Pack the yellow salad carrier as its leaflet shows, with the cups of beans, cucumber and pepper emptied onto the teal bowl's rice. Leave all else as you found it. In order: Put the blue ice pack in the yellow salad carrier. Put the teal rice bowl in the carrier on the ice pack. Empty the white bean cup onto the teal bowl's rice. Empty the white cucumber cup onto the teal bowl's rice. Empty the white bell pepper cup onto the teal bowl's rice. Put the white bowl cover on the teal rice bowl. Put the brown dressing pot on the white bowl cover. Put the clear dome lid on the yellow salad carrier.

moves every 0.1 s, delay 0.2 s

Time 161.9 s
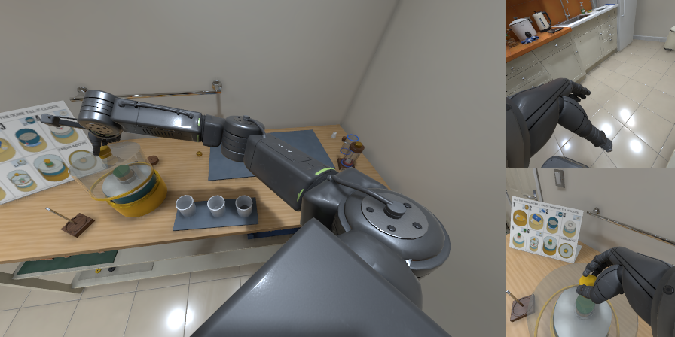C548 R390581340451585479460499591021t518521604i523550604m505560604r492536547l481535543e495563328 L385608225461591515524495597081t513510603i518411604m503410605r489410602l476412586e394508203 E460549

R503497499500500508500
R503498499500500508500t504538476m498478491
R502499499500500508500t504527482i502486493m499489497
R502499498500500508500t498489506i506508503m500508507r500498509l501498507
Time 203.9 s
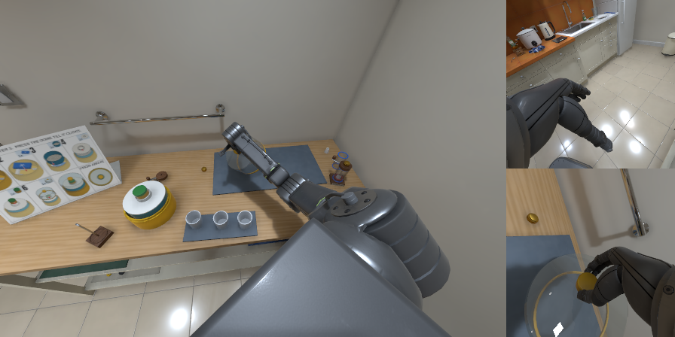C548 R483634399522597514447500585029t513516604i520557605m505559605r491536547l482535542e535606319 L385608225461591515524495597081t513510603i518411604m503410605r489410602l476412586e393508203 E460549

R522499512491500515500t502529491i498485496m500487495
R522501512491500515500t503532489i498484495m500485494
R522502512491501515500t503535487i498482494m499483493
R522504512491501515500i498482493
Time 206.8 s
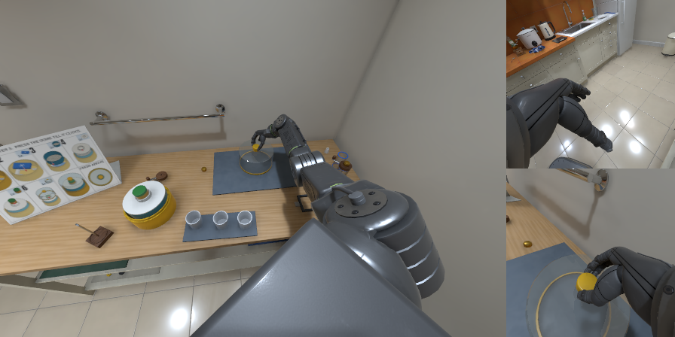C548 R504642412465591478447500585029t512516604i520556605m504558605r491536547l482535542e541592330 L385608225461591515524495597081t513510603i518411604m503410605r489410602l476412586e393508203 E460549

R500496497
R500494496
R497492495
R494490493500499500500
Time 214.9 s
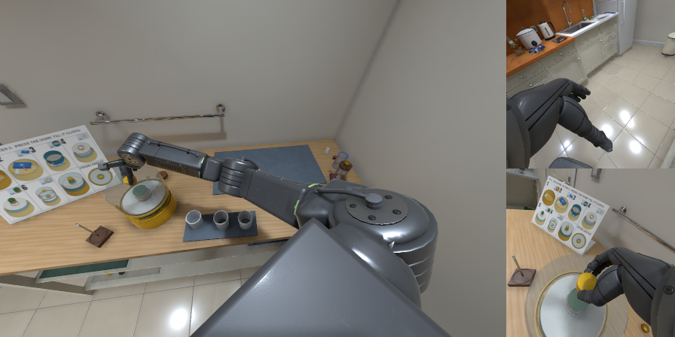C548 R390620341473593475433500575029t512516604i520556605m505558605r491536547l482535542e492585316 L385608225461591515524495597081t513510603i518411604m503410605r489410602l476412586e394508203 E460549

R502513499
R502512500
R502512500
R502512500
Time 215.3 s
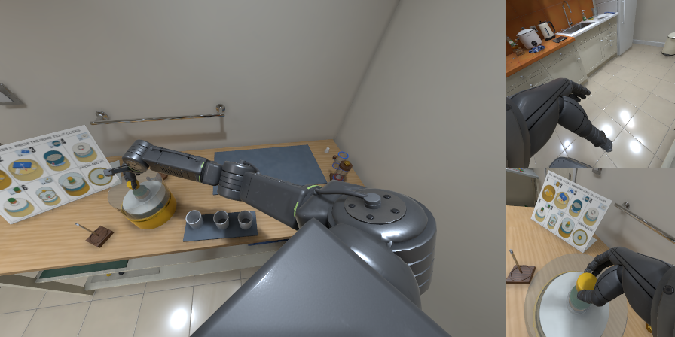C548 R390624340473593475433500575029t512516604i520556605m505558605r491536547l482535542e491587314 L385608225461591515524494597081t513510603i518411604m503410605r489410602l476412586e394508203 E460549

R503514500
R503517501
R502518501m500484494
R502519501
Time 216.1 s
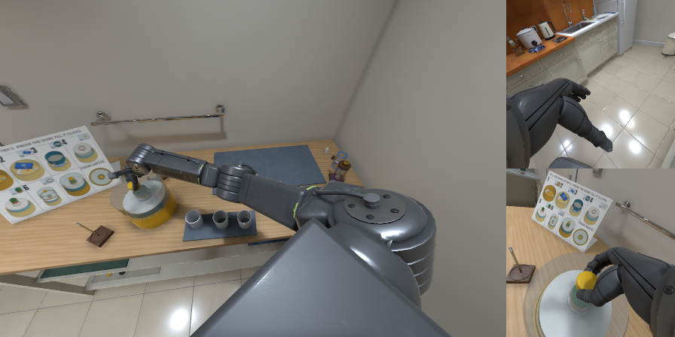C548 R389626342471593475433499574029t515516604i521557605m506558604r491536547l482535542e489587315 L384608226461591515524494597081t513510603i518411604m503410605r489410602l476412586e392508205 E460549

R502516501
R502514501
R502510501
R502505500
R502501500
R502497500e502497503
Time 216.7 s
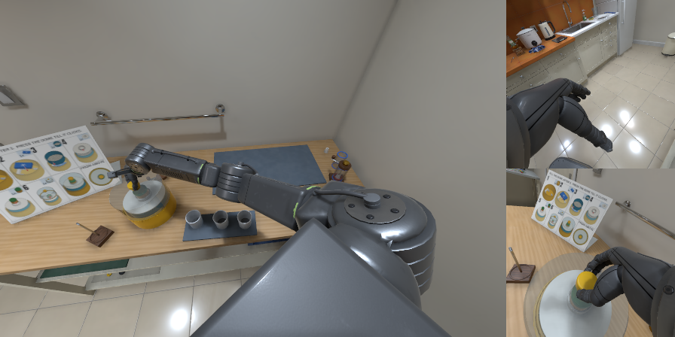C548 R389626342472593475433500574029t514516604i521556605m506558604r491536547l482535542e490587315 L385608226461591515524494597081t513510603i518411604m503410605r489410602l476412586e393508204 E460549

R502495500
R502495500
R503495501
hold
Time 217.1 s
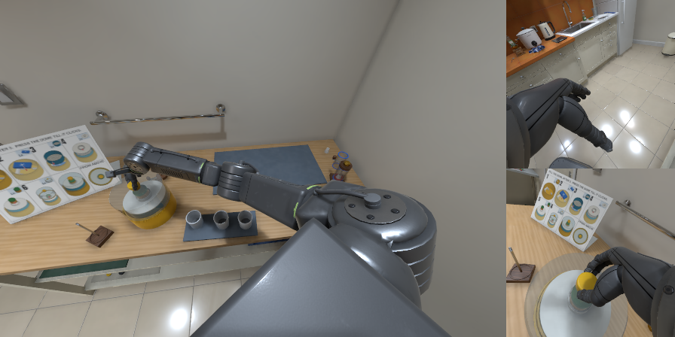C548 R390625340473593475434501575029t513516604i520556605m506558604r491536547l482535542e491586315 L385608226461591515524495597081t513510603i518411604m503410605r489410602l476412586e394508203 E460549

hold
Rt503528491i498487496m499488495
R502496501t501510499i499496499m500496499
Rt500499500i500501500m500501500
R502497500t500499500i500501500
Rt500499499i500502500m500502500
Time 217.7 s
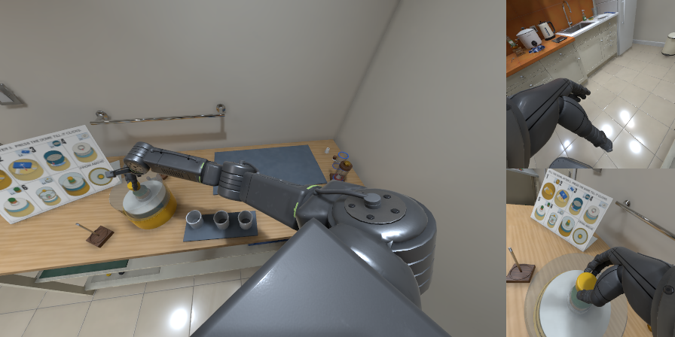C548 R390625341473593475434501575033t513513605i520558605m506559605r491536547l482535542e491586315 L385608225461591515524495597081t513510603i518411604m503410605r489410602l476412586e394508203 E460549

Rt500499500i500502500m500502500
R502499500t500495499i500506500m500505500r500499501l500499501
Rt500492500i500511500m500511500r500500503l501498502
Rt500492500i500512500m500512500r500499503l500499503
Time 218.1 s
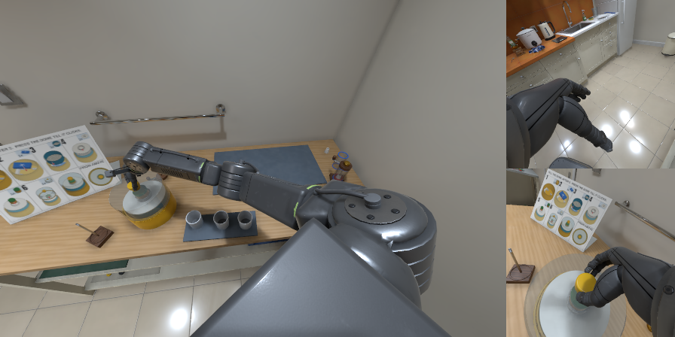C548 R390624341473593475434501575037t513511604i520561605m506562605r491536547l482535543e491586315 L385608225461591515524495597081t513510603i518411604m503410605r489410602l476412586e394508203 E460549

Rt500495500i500509500m500508500r500499506l500499503
Rt500499500l500500505
Rr500499504
Rr500500502
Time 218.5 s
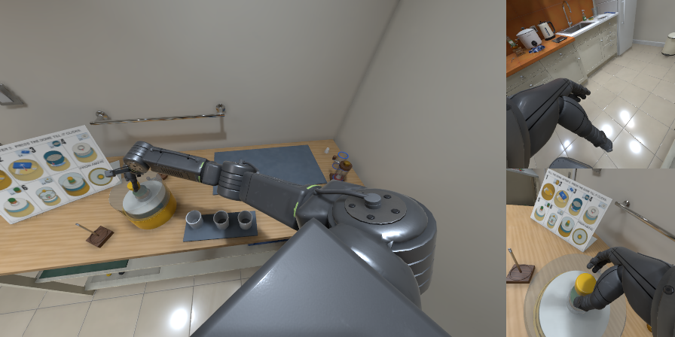C548 R390624341473593475434501575056t513504604i520573605m506573605r491534553l482533547e491586315 L385608225461591515524495597081t513510603i518411604m503410605r489410602l476412586e394508203 E460549

R502500500r500500501
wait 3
R502497500
R503493500
R504486501
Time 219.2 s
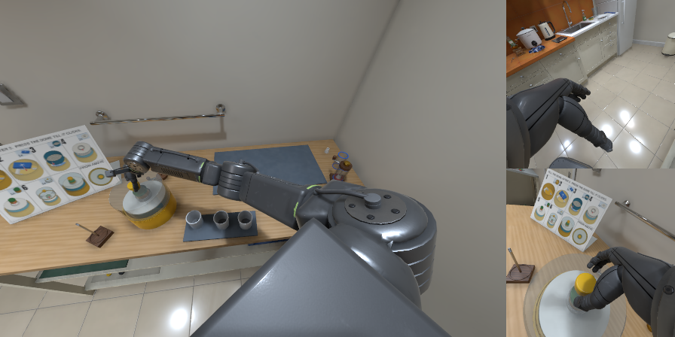C548 R390625341473593475434501575056t513505604i520573605m506574605r491534555l482533549e491586315 L385608225461591515524494597081t513510603i518411604m503410605r489410602l476412586e394508203 E460549

R506479502t500498500i499502500m500502500
R508471502t500493500i499508500m500507500
R510466500t500488500i500513500m500513500
R513461498t500487499i500513499m500514500
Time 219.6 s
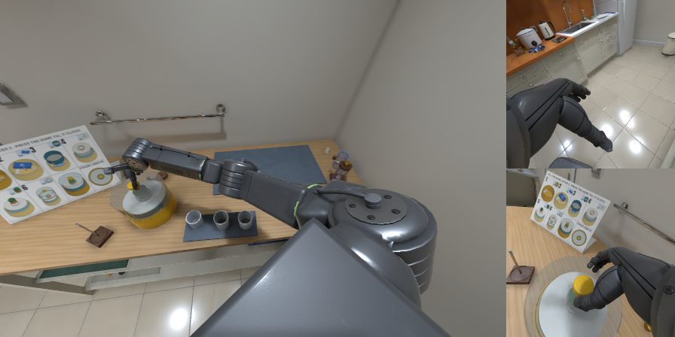C548 R391620341473593475434501575058t513504604i520575605m506575605r491534555l482533549e493585317 L385608225461591515524494597081t513510603i518411604m503410605r489410602l476412586e394508203 E460549

R515458496e511487516
R516459494e513481521
R515463493e513476522
R512472494e510479517
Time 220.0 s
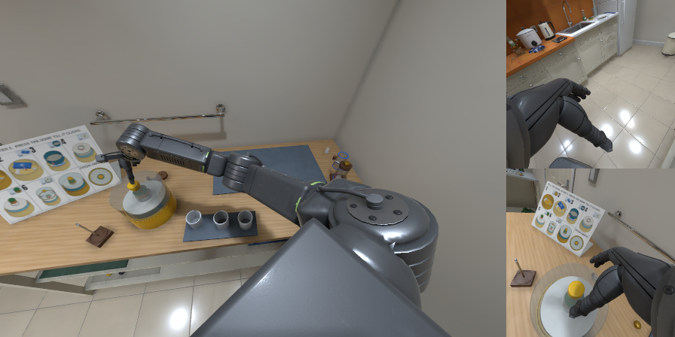C548 R395606341473593475434500575081t513490603i520589604m506589605r491534555l482533549e497582322 L385608225461591515524494597081t513510603i518411604m503410605r489410602l476412586e394508203 E460549

R509481496e506484511
R505490498e503490506
R503496499e500495502
hold
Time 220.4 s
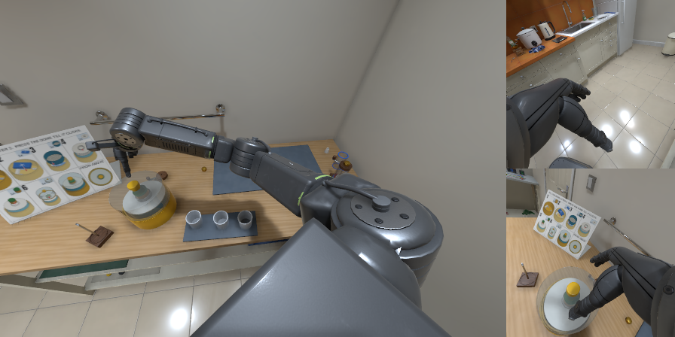C548 R398597339473593475434500575081t513490603i520589604m506590605r491534555l482533549e500576327 L385608225461591515524495597081t513510603i518411604m503410605r489410602l476412586e393508203 E460549

hold
hold
hold
hold
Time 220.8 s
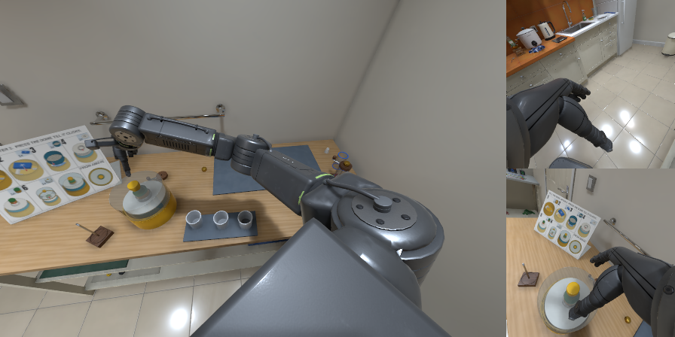C548 R398597339473593475434501575081t513490603i520589604m506590605r491534555l482533549e500575327 L385608225461591515524495597081t513510603i518411604m503410605r489410602l476412586e394508203 E460549

hold
hold
hold
hold
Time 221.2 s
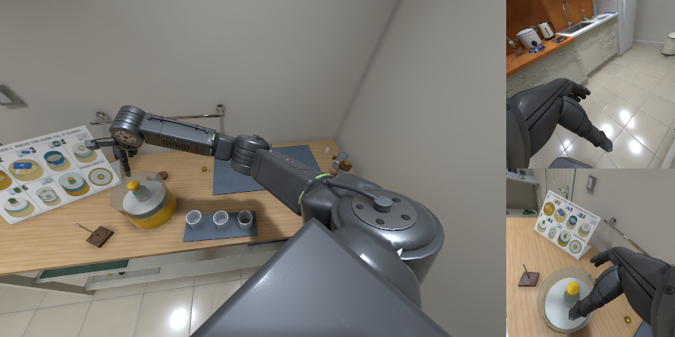C548 R398597339473593475434501575081t513490603i520589604m506590605r491534555l482533549e500575327 L385608225461591515524495597081t513510603i518411604m503410605r489410602l476412586e394508203 E460549

hold
hold
hold
hold
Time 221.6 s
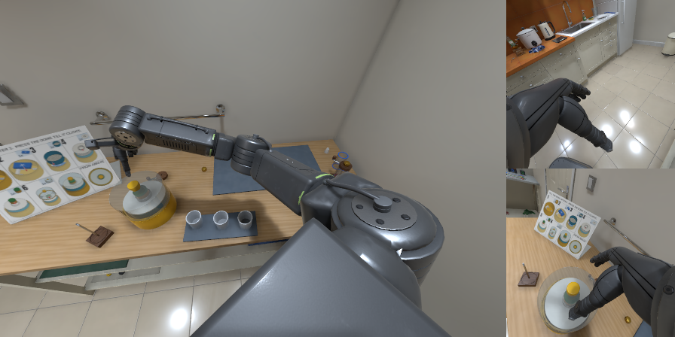C548 R398597339473593475434501575081t513490603i520589604m506590605r491534555l482533549e500575327 L385608225461591515524495597081t513510603i518411604m503410605r489410602l476412586e394508203 E460549

done
